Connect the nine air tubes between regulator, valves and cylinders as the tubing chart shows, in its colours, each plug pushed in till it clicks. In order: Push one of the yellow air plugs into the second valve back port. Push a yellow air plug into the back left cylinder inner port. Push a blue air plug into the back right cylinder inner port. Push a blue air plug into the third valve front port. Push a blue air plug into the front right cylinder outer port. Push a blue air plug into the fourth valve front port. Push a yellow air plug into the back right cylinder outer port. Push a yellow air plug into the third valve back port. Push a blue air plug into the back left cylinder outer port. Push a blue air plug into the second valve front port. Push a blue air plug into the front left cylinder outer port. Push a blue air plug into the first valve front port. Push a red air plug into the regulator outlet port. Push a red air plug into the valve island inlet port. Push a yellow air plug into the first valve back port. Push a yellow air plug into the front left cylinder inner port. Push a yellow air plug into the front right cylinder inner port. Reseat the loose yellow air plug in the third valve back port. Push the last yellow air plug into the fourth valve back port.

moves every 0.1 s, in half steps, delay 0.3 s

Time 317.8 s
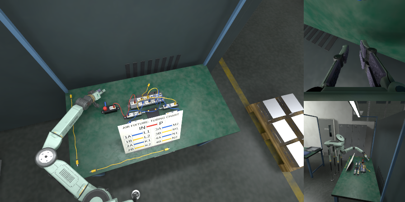C564 R410784404523565572409541492027e373728274

R373502485491486550500e503488497
R387494484492488546500e503488497
R404486485494490540500e501492498
R414484486495490533500e500494497
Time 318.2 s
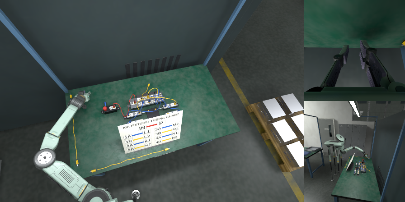C564 R377788401485573567402496482027e372725272

R430484486496490529500e501494498
R444486488497492521500e501496498
R461488493497494516500e501498498
R473492495499496510500
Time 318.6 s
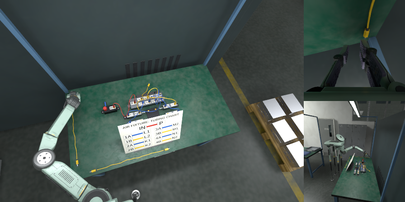C564 R359785398463569562407471476027e372724271

R491496498500498506500
hold
hold
hold
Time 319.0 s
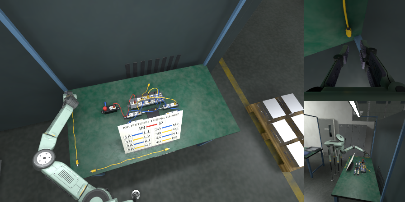C564 R353783396455566561411464474027e372724271

R500526500
R499550502497502500500
R499552502
R500534500
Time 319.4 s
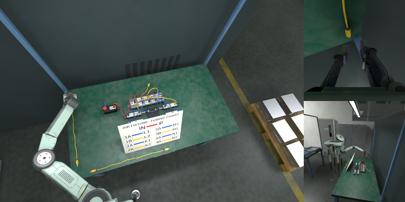C564 R353785396455566561411463474027e372724271

R501524498
R503518500
hold
R500510500
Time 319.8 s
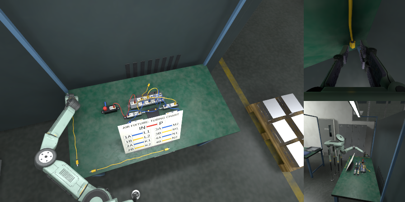C564 R353793396455566560411463475027e371728273

hold
R497508500500500500473
hold
hold
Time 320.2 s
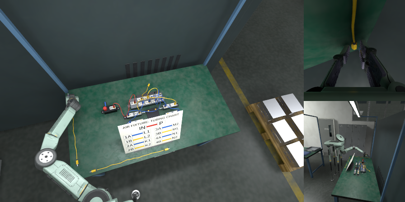C564 R353793396456566561411463475026e371729273

hold
hold
hold
hold
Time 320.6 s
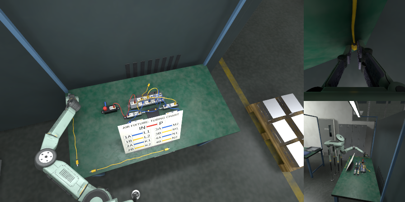C564 R353794396456566561411463475013e371729272

hold
hold
hold
R500494500
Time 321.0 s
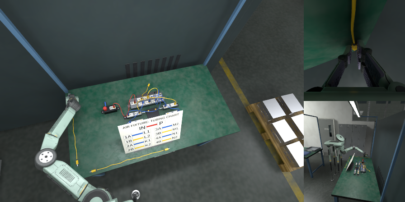C564 R353794396456566561411463475012e371729273

R500480500
R500460500
R500442500
R500424500
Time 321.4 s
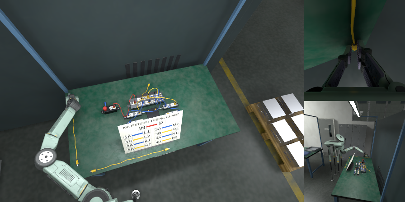C564 R353792396456566561411463475012e371728272

R500410500498498499500
R511410494496488489500e507480498
R526420491496476480500e512490511
R542438489494470476500e516502522
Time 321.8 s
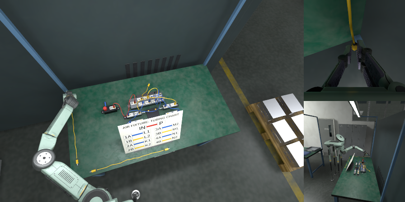C564 R353778396456566560411463475012e373721271

R555442492494470473500e525498532
R561452494494470473500
R565456495495470475500
R569462497497470473500e534498537
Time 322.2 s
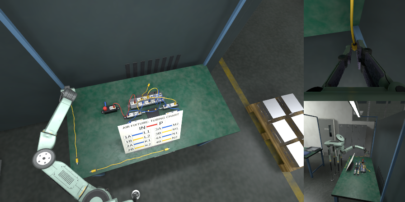C564 R361763394457575550412477459012e376720274

R574462498497470473500e535504539
R575468496497470473500e539500537
R579470497497470473500
R579474497498470475500
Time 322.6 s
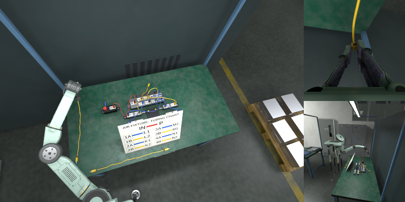C564 R375754393463584539419492442012e383718281

R581474499500472473500
R581478499498472475500
R586478498498470472500
R589482498498470472500
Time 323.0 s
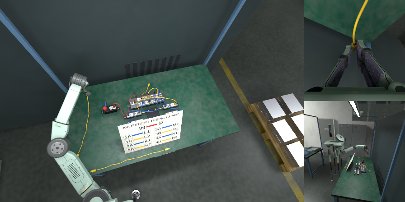C564 R391748393472591531433505426012e392716288

R588484500498470475500
R588486500498470475500
R591488499498472475500
R589492498497472473500
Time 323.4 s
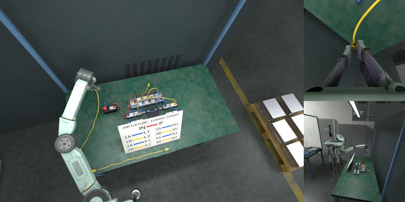C564 R409744392484595525453515413012e401715293

R591494499498472472500
R592496501498470472500
R592498498497470473500
R588502500497472473500
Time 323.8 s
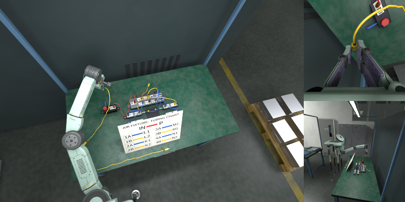C564 R428742392498598522475521405012e409715297

R588506500498472472500
R585508500498472472500
R586512498498472472500
R584516498498474472500
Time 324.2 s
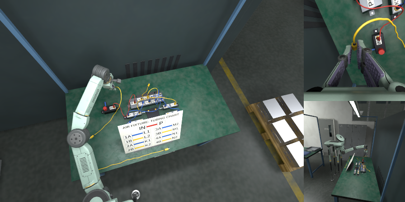C564 R447742392512597521500521402012e413717300

R581520499499472470500
R575522499501472472500
R575528499502472470500
R571534498504474471500
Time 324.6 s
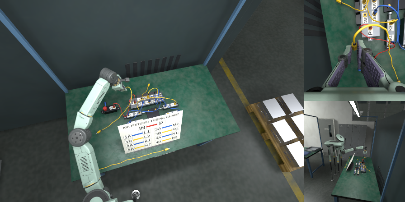C564 R465745392527594523523517404012e412720301

R564540500504474471500
R558546500505472470500
R551554499507472471500
R542562497508472473500
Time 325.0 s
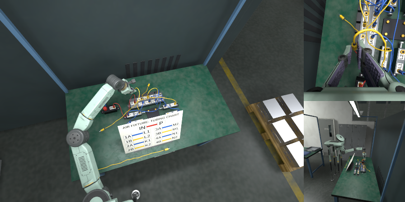C564 R480752391539586532545512411012e407727301

R531566498510474474500
R520558499508478478500
R510544498506484484500
R503522497504492493500
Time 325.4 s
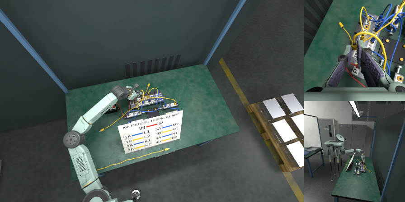C564 R489764391548576545564505423012e399736299

hold
hold
hold
hold
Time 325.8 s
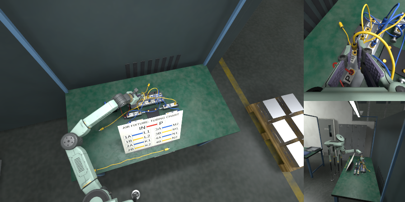C564 R491770391550571551569503428012e395739298

hold
R500504500
R502524501498498499500
R502542501500498497500
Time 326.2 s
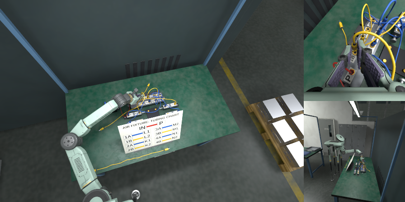C564 R490770391549571551569503428012e395739298

R502542501
R500530500
R500520500
R500518500
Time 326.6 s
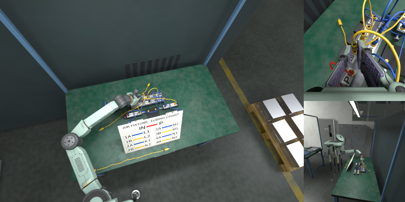C564 R491777391550570551570502429012e395743298

R500522500
R501528498
hold
hold
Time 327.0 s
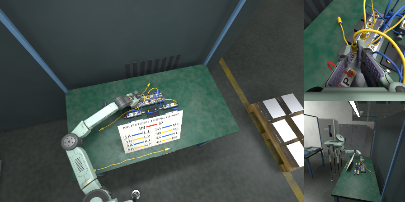C564 R491778391550569552570503429012e394744298

hold
R500522500
R500512500
R500494500
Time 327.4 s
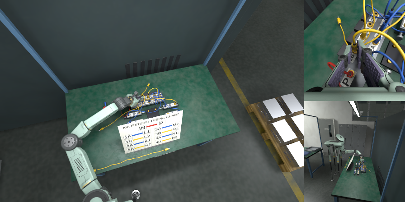C564 R491779391551568553570503429012e394745297

R500472500
R500446500
R501448498
R500472500
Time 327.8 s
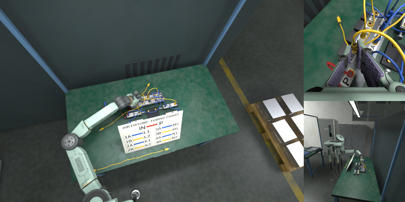C564 R491777391550570551570502429012e395743298

hold
hold
hold
R497522492497500503500
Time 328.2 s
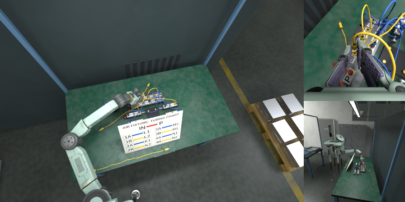C564 R491770391550570551570502429012e395739298

R492542485492498506500
R494544489
R498528496
R500516500
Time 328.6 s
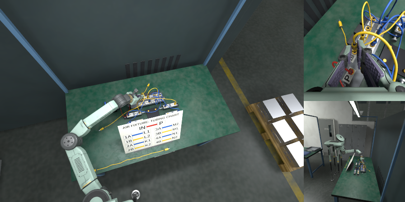C564 R490775389548572549570502429012e395740298

R500506503
R507502519
R514502536
R513506540
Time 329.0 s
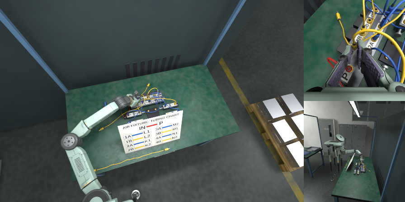C564 R490778389547573549571501429012e395742298

R507508535
R505506531
R505502528
R504500517
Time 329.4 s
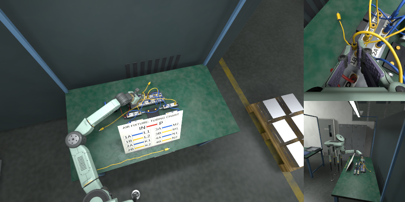C564 R492779396548574548570501429012e401743301

R500496506
R498480496
R496464486
R493456462
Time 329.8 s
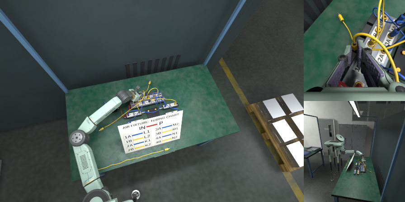C564 R493780400547573549571501429012e404744303

R489456443
R494472455
R497490482
hold
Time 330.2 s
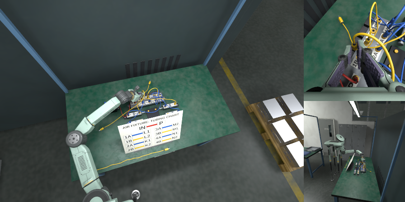C564 R491771393547573549571502429012e398739300

hold
hold
R501522498503502500500
R501544498504502498500
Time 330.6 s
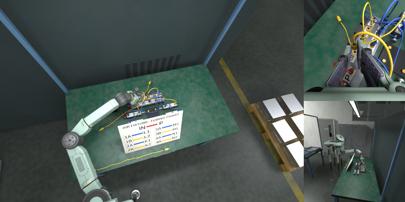C564 R491770391547573549571501429012e397738299

R500544500503500497500
R500528500
R498518499
R498518499
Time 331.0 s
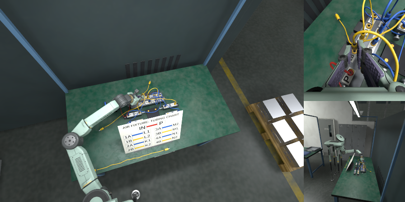C564 R491777391549572550570502429012e396742298

R499518502
R500518500
R500516500
hold
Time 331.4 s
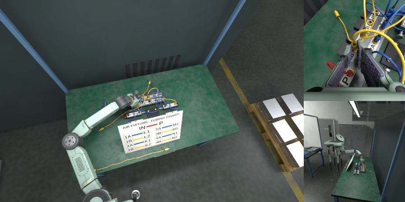C564 R491780391549571550570502429012e395743298

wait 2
R500514500
R500518500
R500524500
R500530500
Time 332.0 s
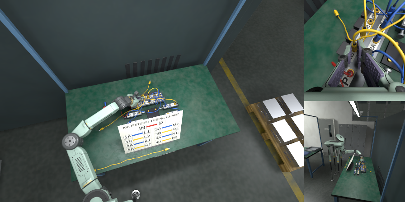C564 R491780391549571550570502429012e395744298

hold
hold
hold
hold
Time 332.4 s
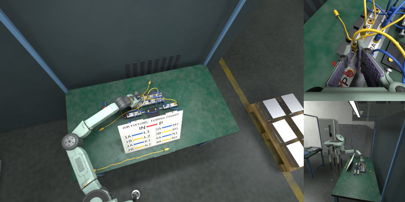C564 R491782391550571551570502429012e395745298

R500514500
R500508500
R500502500
R500498500
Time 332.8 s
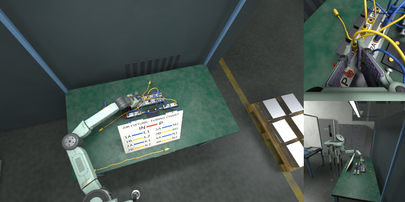C564 R491782391549571550570502429012e395745298

hold
R500498500
hold
hold
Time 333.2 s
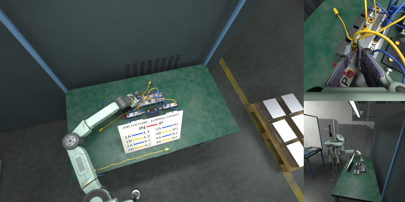C564 R491782391549572549570502429012e395744298

R500498500501500498512
hold
hold
hold
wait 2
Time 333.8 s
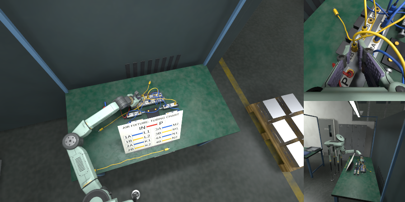C564 R491781391549572550570502429022e395744298

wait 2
R492490493
R486476485500500500503
R476452476
R472434471499498502500
R465416480490488502500
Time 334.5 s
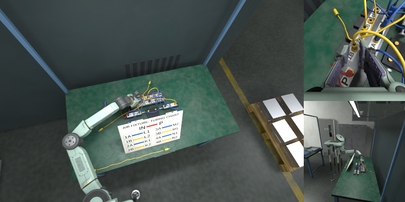C564 R490780390549572550570502429024e393743297

R461404484482476503500
R453406481476468503500
R447416467476466503500
R440430456477466502500
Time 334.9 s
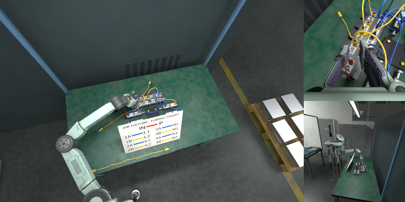C564 R484768385547573550573501431024e390736294

R434438448477466502500
R435452444476466500500e478474470
R436460439477466499500e474492475
R436468439477466499500e473504476
